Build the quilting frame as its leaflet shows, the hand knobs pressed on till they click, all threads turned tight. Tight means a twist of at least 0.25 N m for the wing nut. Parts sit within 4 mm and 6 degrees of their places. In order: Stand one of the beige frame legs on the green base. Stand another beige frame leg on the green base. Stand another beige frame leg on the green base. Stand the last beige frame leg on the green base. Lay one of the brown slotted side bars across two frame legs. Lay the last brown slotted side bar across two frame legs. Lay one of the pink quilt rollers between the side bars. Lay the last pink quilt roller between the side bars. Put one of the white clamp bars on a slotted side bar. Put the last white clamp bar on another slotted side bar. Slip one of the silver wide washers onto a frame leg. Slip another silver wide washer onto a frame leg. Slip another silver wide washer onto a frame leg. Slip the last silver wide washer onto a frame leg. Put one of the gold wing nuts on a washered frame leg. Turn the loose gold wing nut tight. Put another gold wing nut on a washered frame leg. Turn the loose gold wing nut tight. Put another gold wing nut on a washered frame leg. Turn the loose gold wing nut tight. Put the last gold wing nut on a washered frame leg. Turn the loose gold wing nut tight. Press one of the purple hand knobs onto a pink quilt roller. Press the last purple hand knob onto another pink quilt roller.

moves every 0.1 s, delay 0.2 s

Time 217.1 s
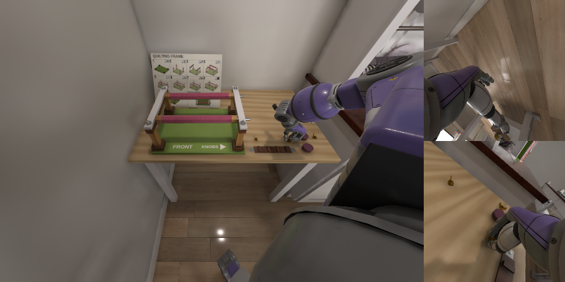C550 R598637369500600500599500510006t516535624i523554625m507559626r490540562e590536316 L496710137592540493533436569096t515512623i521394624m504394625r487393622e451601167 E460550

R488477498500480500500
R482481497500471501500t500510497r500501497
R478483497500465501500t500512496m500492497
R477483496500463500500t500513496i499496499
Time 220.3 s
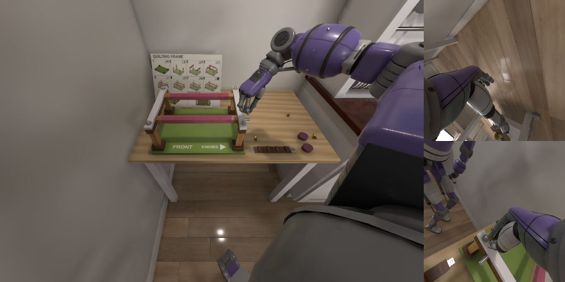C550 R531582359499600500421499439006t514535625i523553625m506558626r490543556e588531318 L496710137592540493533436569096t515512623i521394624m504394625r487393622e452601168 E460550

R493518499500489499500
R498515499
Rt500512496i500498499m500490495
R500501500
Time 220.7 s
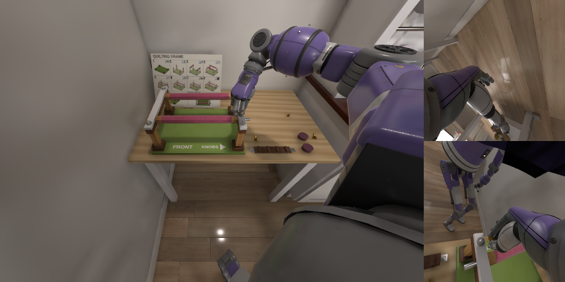C550 R527586358500600499439499420006t514535625i523553625m506558626r490543556e582534322 L496710137592540493533436569096t515512623i521394624m504394625r487393622e452601168 E460550

hold
hold
R501500499
R503500498
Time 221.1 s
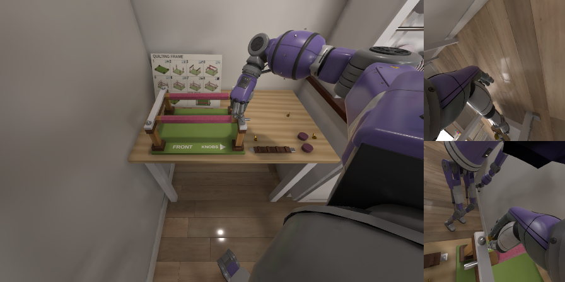C550 R526588358500600500440500420006t515535625i523553625m506558626r490543556e581534323 L496710137592540493533436569096t515512623i521394624m504394625r487393622e452601168 E460550

R504501497
R505501497
R505501496
R504500496
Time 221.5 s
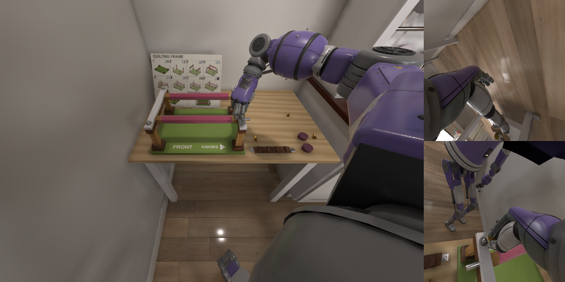C550 R528588357500600500440500420006t515535625i523553625m506558626r490543556e582534322 L496710137592540493533436569096t515512623i521394624m504394625r487393622e452601168 E460550

R504500496
R505501497
R505501497
R503502497
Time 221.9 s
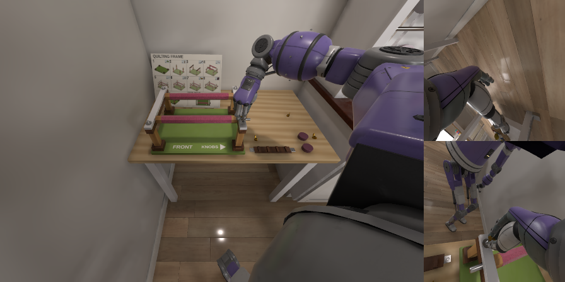C550 R530589355500600500440500420006t515535625i523553625m506558626r490543556e585533320 L496710137592540493533436569096t515512623i521394624m504394625r487393622e452601168 E460550

R501503499
R500503500
R500503500
R500503500t501512496i500499500
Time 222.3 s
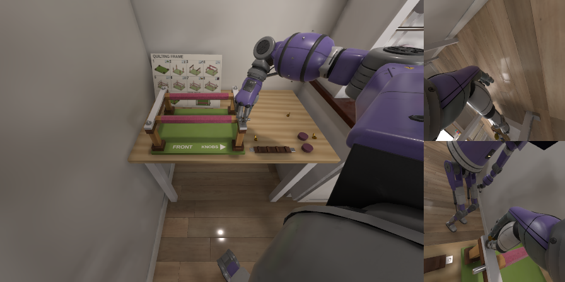C550 R531590355500600500440500420006t515535625i523553625m506558626r490543556e586533320 L496710137592540493533436569096t515512623i521394624m504394625r487393622e452601168 E460550

R500503500
R500503500
R500503500
R500504500
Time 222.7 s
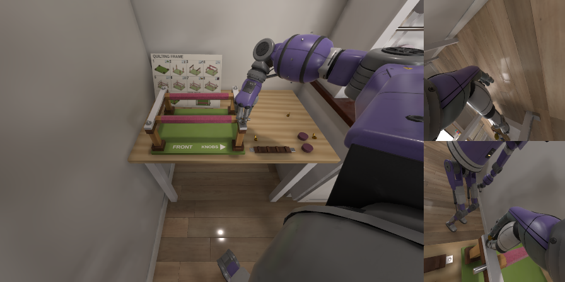C550 R531591355500600500440500420006t516535625i524554625m506558626r490543556e585533320 L496710137592540493533436569096t515512623i521394624m504394625r487393622e452601168 E460550

R500505500
hold
hold
R500500500
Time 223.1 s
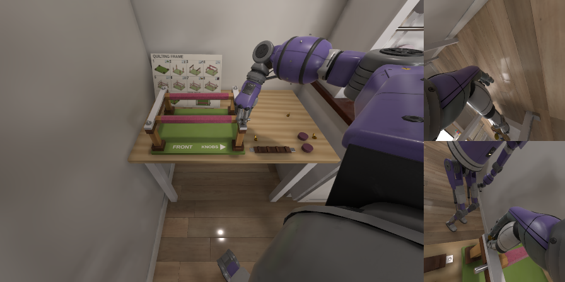C550 R531592355500600500440500420006t516535625i524554625m506558625r490543556e585534320 L496710137592540493533436569096t515512623i521394624m504394625r487393622e452601168 E460550

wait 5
R500501500500512500500t499506499m500495498
R500501500500526500500t499500500i500499500m500499500
R500501499500541500500t500499500i500501500m500501500
R499501500501550499500t501499499i500503500m500501499
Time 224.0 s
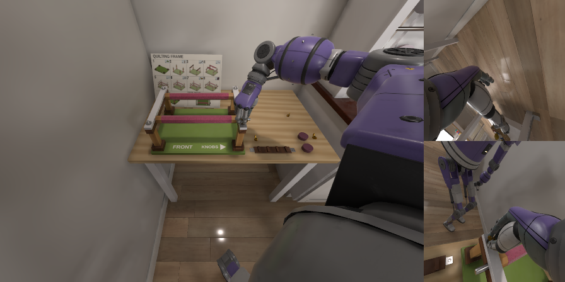C550 R530592355500600500427500432007t515534625i524553625m507559626r490543556e589533317 L496710137592540493533436569096t515512623i521394624m504394625r487393622e452601168 E460550

R498500500501555497500t501499499i500504500m500502499
R498498500502555495500t501498500i500504500m500502500
R497497501501552494500
R497497501500547494500t501499500
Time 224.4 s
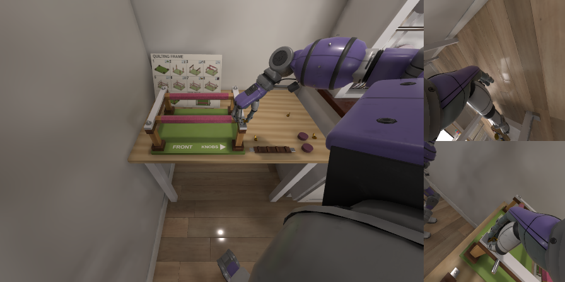C550 R530593354504600499401504488013t515531624i524557625m507562625r490543556e597528309 L496710137592540493533436569096t515512623i521394624m504394625r487393622e452601168 E460550

R497497502498546494500m499499499e504496494
R498497502497546494500
R498497503496547495500t502501500
R499499503497550497500m499498499
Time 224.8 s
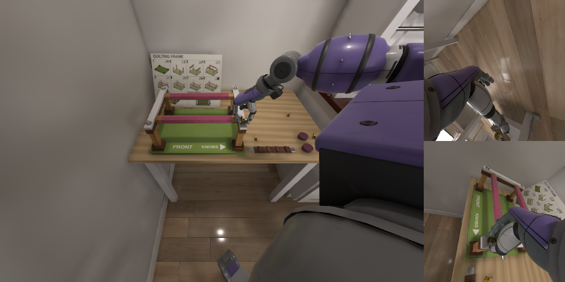C550 R529591354512599492416514553017t515529625i524559625m507564626r490543556e602523303 L496710137592540493533436569096t515512623i521394624m504394625r487393622e451601168 E460550

R500500503499554499500m500497498
R501500503501557500500
R501499503501556500500m500497499
R502500503500557500500t501502499m500497499
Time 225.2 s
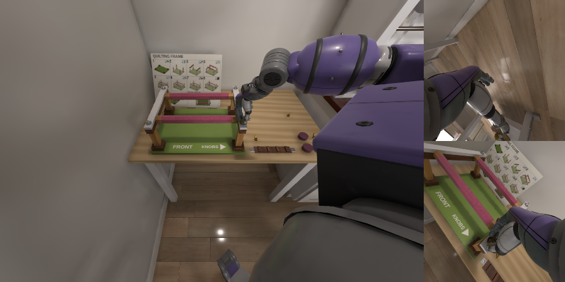C550 R529591355505598482473519594017t516529625i524559625m506564625r490543556e600524306 L496710137592540493533436569096t515512623i521394624m504394625r487393622e451601167 E460550

R502500502500553500500
R501500500500535499500m500497499
R500500500500514499500t500504499m500499500r500498510
Rt500508498i500498499m500498499r500498509
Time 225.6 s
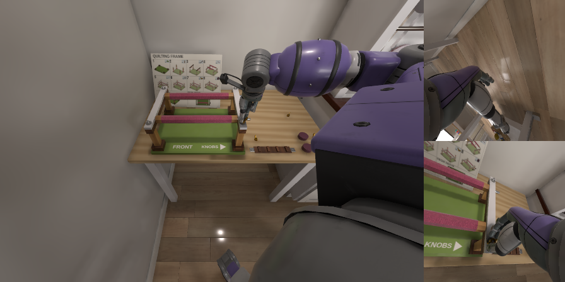C550 R529591356491598484545518588017t516528625i524559625m507562625r490543556e593530313 L496710137592540493533436569096t515512623i521394624m504394625r487393622e451601167 E460550

Rt501511498i499496499m499497499r500499504
R500499500500496500500t501509498r500501498
R499496499499475500500t501500500i500501500m500499500r500500498
R499492498499453500500t500495501i501504501m501501500
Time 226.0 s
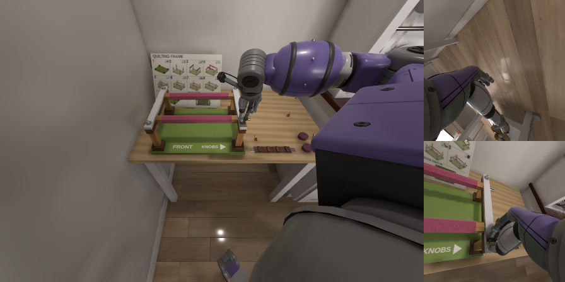C550 R529591356491598485549518585010t515533624i523556624m506561624r490541563e591532315 L496710137592540493533436569096t515512623i521394624m504394625r487393622e451601167 E460550

R499488497500441500500
R498488497500437500500i500505501r500500501e521485477
R498492498500440501500t499500500r500500503e514492482
R499497498500445501500t500501500i500503500
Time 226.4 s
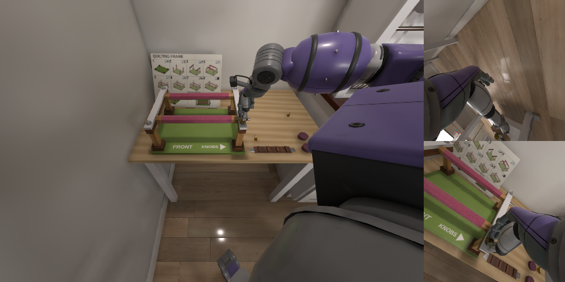C550 R529587355506598482476519595017t515530625i524560625m507562625r490541562e599525307 L496710138592540493533436569096t515512623i521394624m504394625r487393622e451601168 E460550

R501500498500446501500m499501501r500500503
R501499498500446501500
R501500498499446501500
R501500498499443500500
